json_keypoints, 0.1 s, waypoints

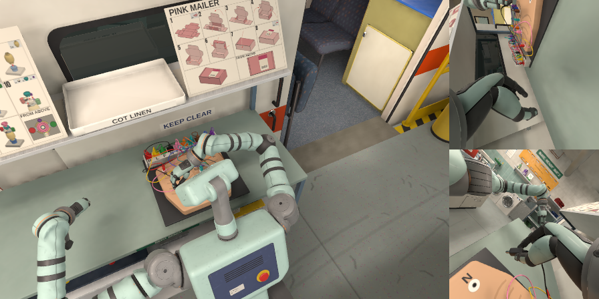R 418 82 156, -7 37 -93, -7 93 37, 1, tips 11 30 104, 15 48 106, 6 38 52. L 476 428 179, 62 28 -73, -41 91 0, 16, tips 13 -19 105, 13 -59 105, 5 -36 62. Base. Camera -221 177 1096, 58 -27 -76, -44 -90 -2
{"right": {"points": [426.3, 38.3, 267.6, 418.6, 72.5, 152.3, 417.1, 92.0, 160.2], "thumb": [10.7, 29.6, 104.4], "index": [15.1, 48.4, 105.8], "middle": [5.8, 38.3, 52.5]}, "left": {"points": [401.3, 394.2, 266.8, 468.4, 444.8, 179.2, 483.4, 411.5, 179.1], "thumb": [13.1, -18.8, 104.5], "index": [13.0, -59.4, 105.3], "middle": [5.4, -36.4, 62.4]}, "base": [0.0, 0.0, 0.000]}

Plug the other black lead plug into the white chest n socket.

{"right": {"points": [399.6, 28.6, 263.6, 411.2, 62.0, 148.5, 406.1, 80.2, 155.0], "thumb": [17.0, 53.7, 94.3], "index": [17.3, 24.5, 93.8], "middle": [5.8, 38.3, 52.4]}, "left": {"points": [401.6, 394.2, 266.9, 468.3, 445.1, 179.1, 483.6, 411.4, 179.0], "thumb": [13.1, -18.4, 104.7], "index": [12.9, -59.2, 105.4], "middle": [5.4, -36.5, 61.7]}, "base": [0.0, -0.2, 0.000]}
